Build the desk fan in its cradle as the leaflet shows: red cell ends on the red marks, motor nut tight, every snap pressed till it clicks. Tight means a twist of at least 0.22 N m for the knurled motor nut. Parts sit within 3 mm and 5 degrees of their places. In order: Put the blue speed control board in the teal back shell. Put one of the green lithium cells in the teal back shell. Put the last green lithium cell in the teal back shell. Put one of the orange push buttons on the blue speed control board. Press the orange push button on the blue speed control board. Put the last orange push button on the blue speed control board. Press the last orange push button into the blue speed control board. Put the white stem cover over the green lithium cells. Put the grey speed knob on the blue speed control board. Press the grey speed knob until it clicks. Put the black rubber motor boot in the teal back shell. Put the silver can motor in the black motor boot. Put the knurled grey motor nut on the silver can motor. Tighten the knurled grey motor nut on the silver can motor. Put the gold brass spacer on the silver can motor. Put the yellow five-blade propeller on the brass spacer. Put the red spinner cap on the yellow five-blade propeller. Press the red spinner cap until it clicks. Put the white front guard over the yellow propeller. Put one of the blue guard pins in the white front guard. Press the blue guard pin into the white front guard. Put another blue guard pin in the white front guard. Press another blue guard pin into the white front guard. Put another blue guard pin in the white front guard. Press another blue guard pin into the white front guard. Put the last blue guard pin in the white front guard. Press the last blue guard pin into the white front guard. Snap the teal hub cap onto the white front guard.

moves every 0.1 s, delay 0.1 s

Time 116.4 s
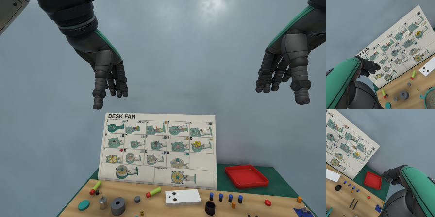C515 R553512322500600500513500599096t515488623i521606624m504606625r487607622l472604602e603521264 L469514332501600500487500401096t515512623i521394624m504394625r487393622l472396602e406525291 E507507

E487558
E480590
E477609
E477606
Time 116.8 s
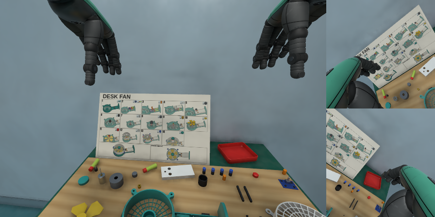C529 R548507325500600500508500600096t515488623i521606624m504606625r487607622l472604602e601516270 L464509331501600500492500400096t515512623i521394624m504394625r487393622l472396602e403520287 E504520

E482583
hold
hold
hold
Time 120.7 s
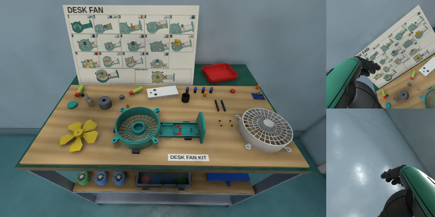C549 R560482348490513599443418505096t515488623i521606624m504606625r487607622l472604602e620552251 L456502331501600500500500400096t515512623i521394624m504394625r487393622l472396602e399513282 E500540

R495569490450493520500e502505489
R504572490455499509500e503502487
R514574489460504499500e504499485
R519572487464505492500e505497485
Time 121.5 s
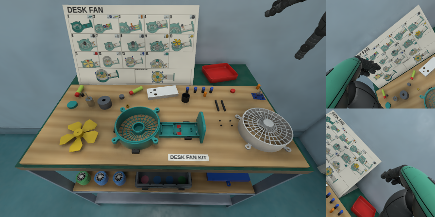C549 R568540334488593535459463584096t515488623i521606624m504606625r487607622l472604602e622554241 L456502330501600500500500400096t515512623i521394624m504394625r487393622l472396602e399513282 E500540

R513533476480501493500
R511525479483500494500
R508519482486500495500
R506514486489500496500
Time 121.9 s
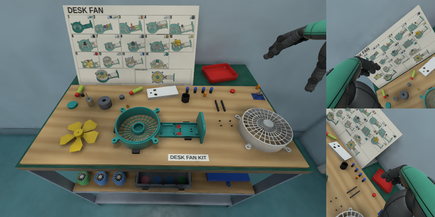C549 R573553324496600509458490590096t515488623i521606624m504606625r487607622l472604602e623553238 L456503331501600500500500400096t515512623i521394624m504394625r487393622l472396602e399513282 E500540

R504509490493500497500
R503504494496500498500
hold
hold
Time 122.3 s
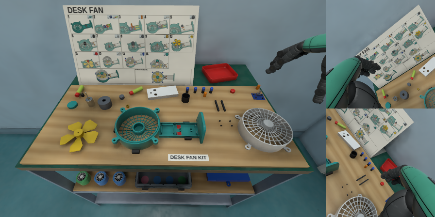C549 R575557320500600500458500591096t515488623i521606624m504606625r487607622l472604602e623552238 L456503331501600500500500400096t515512623i521394624m504394625r487393622l472396602e399513282 E500540

hold
hold
L499501500
L499503501499502499500
L497507502499503498500e496511501
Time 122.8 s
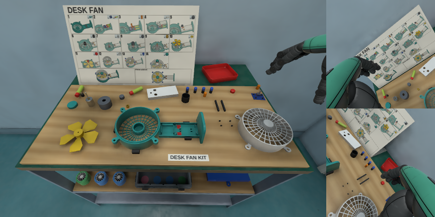C549 R575557320500600500458500591096t515488623i521606624m504606625r487607622l472604602e623552238 L456503331501600500499500400096t515512623i521394624m504394625r487393622l472396602e398513282 E500540

L496510503498504497500e495514502
L494514503497505496500e494519501
L492516504497506495500e493521500
L490519504497506495500e492524499
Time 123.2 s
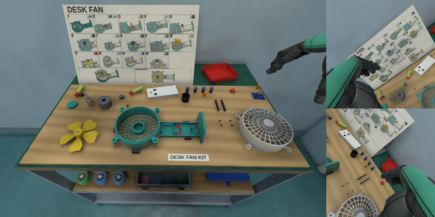C549 R575556320500600500458500591096t515488623i521606624m504606625r487607622l472604602e624552238 L454508332506600496492497400096t515512623i521394624m504394625r487393622l472396602e396520282 E500540

L488521504498507494500e490527496
L486525503498507494500e489530494
L484526503498507494500e488533492
L481527502498506494500e488533489
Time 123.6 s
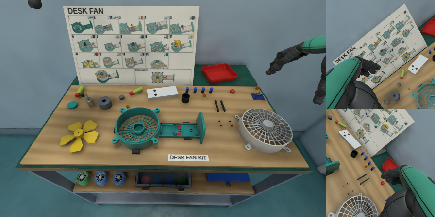C549 R575557320500600500458500591096t515488623i521606624m504606625r487607622l472604602e623552238 L449518333514599493482495402096t515512623i521394624m504394625r487393622l472396602e392533280 E500540

L479529501498506494500e488534486
L477528500499505494500e487533482
L475531498500504495500e486532478
L473530496501504496500e486530475
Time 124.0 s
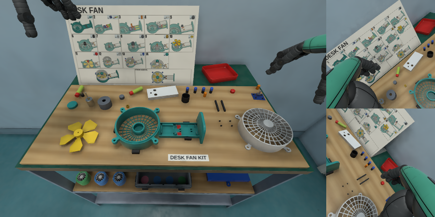C549 R575557320500600500458500591096t515488623i521606624m504606625r487607622l472604602e623552238 L440530333521597490475496403096t515512623i521394624m504394625r487393622l472396602e386546273 E500540

L472528495501503497500e487525473
R500500500 L472528493501503499500e487522471
L473526492502502500500e488518470
L474525490503502502500e489515469
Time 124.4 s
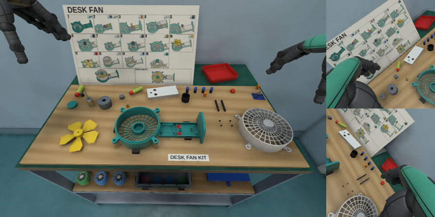C549 R575556320500600500458500591096t515488623i521606624m504606625r487607622l472604602e624552238 L429541331523597492471499404096t515512623i521394624m504394625r487393622l472396602e381555261 E500540

L475522489503502503500
L477520488502503505500
L479517489502503505500e490502472
L482514490502503506500e491499474
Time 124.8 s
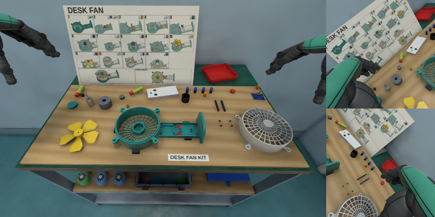C549 R575557320500600500458500591096t515488623i521606624m504606625r487607622l472604602e624552238 L419550327518598495467502405096t515512623i521394624m504394625r487393622l472396602e377559249 E500540

L484512490502503507500e492496477
L487510490502503507500e493495479
L490509491502504506500e494494481
L492506493502504506500e495494484
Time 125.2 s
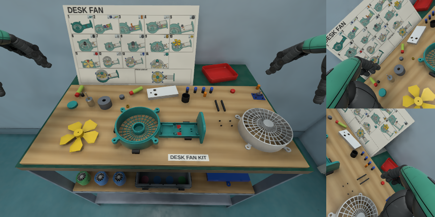C549 R575557320500600500458500591096t515488623i521606624m504606625r487607622l472604602e623552238 L413554323509600498463502407096t515512623i521394624m504394625r487393622l472396602e374558240 E500540

L493505494501503506500e495493486
L495504495501503505500e496494490
L497503496501503504500e497495492
L498502497e498496494
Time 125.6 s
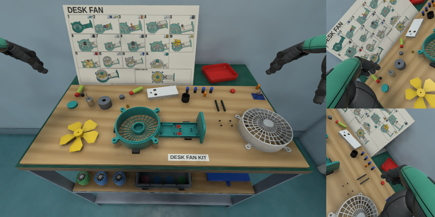C549 R575556320500600500458500591096t515488623i521606624m504606625r487607622l472604602e624552238 L410556321502600500459501409096t515512623i521394624m504394625r487393622l472396602e373555235 E500540

L498501498500501502500
hold
hold
hold
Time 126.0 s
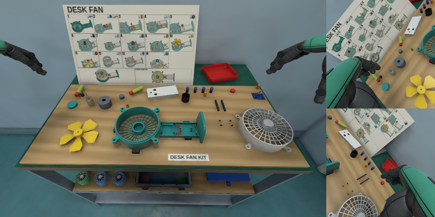C549 R575556320500600500458500591096t515488623i521606624m504606625r487607622l472604602e624552238 L410556320500600500458500409096t515512623i521394624m504394625r487393622l472396602e372554235 E500540

Rm500498500
Ri498500500m500481499r500489501l500498501
Ri496500500m500456485r500458494l502476507
Ri495500500m502445462r502437467l506446496
Rm502460457r503450448l507439468
Ri498500500m502483470l505462455
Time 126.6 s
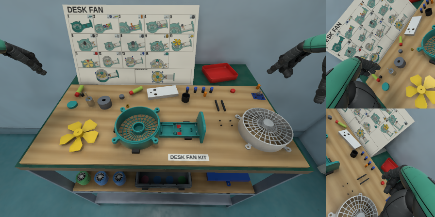C549 R575556320500600500458500591076t515488623i517605624m505552599r488550602l476562605e624552238 L410556320500600500458500409096t515512623i521394624m504394625r487393622l472396602e372554235 E500540

Rl501490466
Rm500499493l500501484
Rm500500495r500501495l500501494
hold
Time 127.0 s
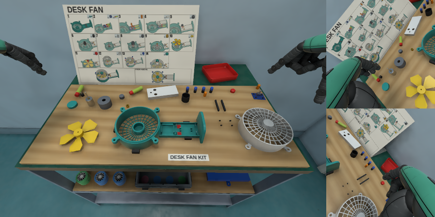C549 R575556320500600500458500591072t515488623i515606624m506544576r490540570l478539562e624552238 L410556320500600500458500409096t515512623i521394624m504394625r487393622l472396602e372554235 E500540

Li501500500r500511501l500502501
Rr500500499 Li502500500m501500500r500542494l502524507
Li502500500m502500500r502563467l506554496
Lr503550448l507561468
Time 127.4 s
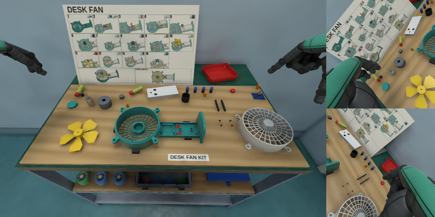C549 R575556320500600500458500591072t515488623i515606624m506544574r490540566l479539560e624552238 L410556320500600500458500409096t515512623i523395624m505394625r487424620l473411608e372554235 E500540

Ll505538455
Ll501511465
Ll500500486
Li501502501r500499495l500499494
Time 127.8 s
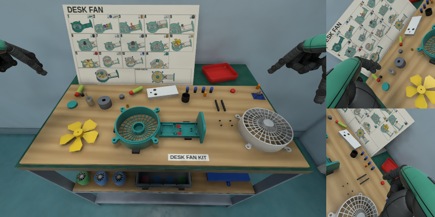C549 R575556320500600500458500591072t515488623i515606624m506544574r490540566l479539560e624552238 L410556320500600500458500409096t515512623i523394624m506394625r490460571l478462564e372554235 E500540

R501501503500503500500t500506502i500495502 L502503501500499500500t500494501i500509501m500506500
R504504507500508500500t500511502i500489502 L504509503500498500500t500489501i500514501m500512500r500500497
R508509514500517500500t500511501i500489501 L509518506500495500500t500488501i500512500m500512500
R511514522500526500500t500511500i500488500 L513528509500492500500t500487500i500510500m500512500
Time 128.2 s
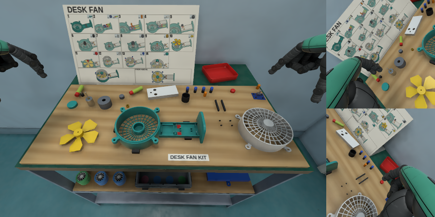C549 R576558322500600500465500594060t515496625i515597626m506544574r490540566l479539560e624550238 L411559321500600500460500408084t515504624i523407626m506403625r490460566l478461560e373555234 E500540

R513517526500531500500t500509499i500490499e504475503 L516534512501490500500t500488500i500511500m500512500
R515517527500532500500t500510500i500488500e498494516 L516536513501489499500t500487500i500511500m500512500
R515517528501532500500t500512500i500488500 L516535512501489499500t500487500i500511500m500512500
R514519530501534500500t500512500i500488500 L516534512500489500500t500489500i500511500m500512500
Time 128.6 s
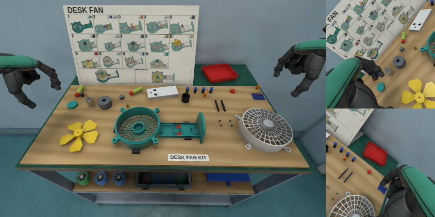C549 R582564332500600499506501600040t515508625i515583625m506544574r490540566l479539560e624548243 L417572326500600500473500404055t515489624i523420626m506417625r490460566l478461560e373556234 E500540

R515519531500536499500t500510500i500488500 L514529511500490500500t500490500i500505500m500510500
R515519532500536499500t500509500i500490500 L510521508501493500500t500498500i500505500m500505500
R515519531500536499500t500509500i500496500 L507513505501496500500t500498500m500503500
R515520530500537499500t500501499i500497499 L503506502
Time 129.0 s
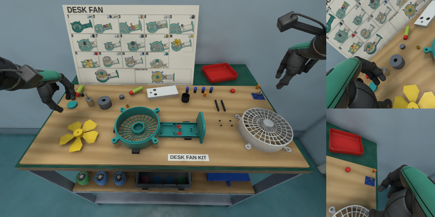C549 R588572345499600499552501585020t515521625i516569625m506544574r490540566l479539560e615558258 L422583330500600500485500401036t515479624i523428626m506428625r490460566l478461560e373556237 E500540

R515520530500537499500t501512497i502485496m500500498r500500498l500500498 Lt501490499i500505499m500505499r500500498l500499498
R515521531500536499500t499503500i499498500m501500500r499500500l500500499 Lt500498500i501500500m501500500r499500500l500499500
R515521531500536499500t500510498i500494498m500500499r500500499 Li500499500
R515522531500536499500t499496501i498507502m500500501r500500501 Lr500500501
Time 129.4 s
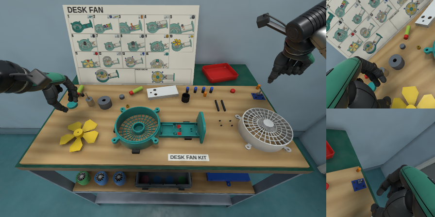C549 R595580357499600499587501549009t515529623i516562624m507544573r490540565l478539559e603563273 L422584330500600500486500401028t516474624i524431625m506431625r490460566l478461559e373556237 E500540

R515522530500535499500t500497501
R514522528500533499500
R511521523500527499500
R506518515501518499500
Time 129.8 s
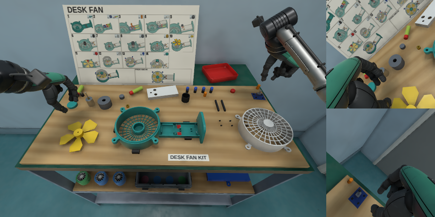C549 R601589368500600499600500504014t515527624i515566625m506544574r490540566l478539559e587560287 L422584330500600500486500401032t515477624i523430625m507430625r490460566l478460560e373556237 E500540

R503513507501510499500
R501507502
R500502500500501500500
hold
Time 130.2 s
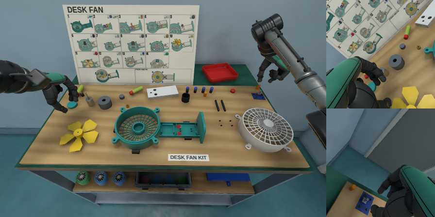C549 R602594371500600500600500491014t515526624i515566625m506544574r490540566l478539559e584559289 L422584330500600500486500401032t515477624i523430625m507430625r490460566l478460560e373556237 E500540

hold
R503503501
R506508501
R507516501
